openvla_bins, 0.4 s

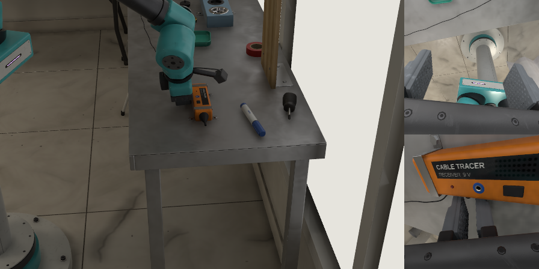R -48 -94 1564, 6 52 85, 9 85 -52, 14. L -127 -502 1630, 0 84 55, -28 53 -80, 94. Camera 801, 0 -84 -55

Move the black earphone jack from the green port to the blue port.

128 128 129 126 128 128 0 128 128 128 128 128 128 255
